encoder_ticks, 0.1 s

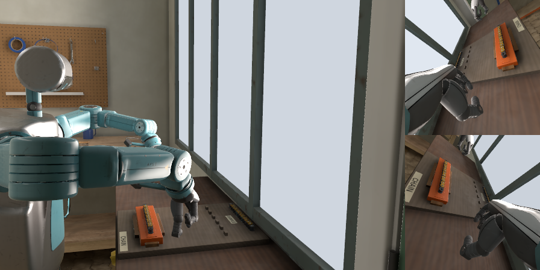R joints 128 69 -121 119 103 -44 -12, 469 -241 91, 0 0 -100, 58 81 0, 25, tips 16 19 107, 16 75 108, 6 44 74. L joints 121 70 -112 117 102 -47 -13, 473 240 89, 0 0 -100, -57 82 0, 11, tips 17 -28 107, 17 -66 108, 6 -43 74. Torso joints 234. Base. Camera 310 -1067 445, 24 96 -13, 97 -24 1
3504,2838,674,3399,3215,1542,1917,25,16,19,107,16,75,108,6,44,74,3419,2843,768,3385,3208,1514,1903,11,17,-28,107,17,-66,108,6,-43,74,234,0,0,2048

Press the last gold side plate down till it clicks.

done
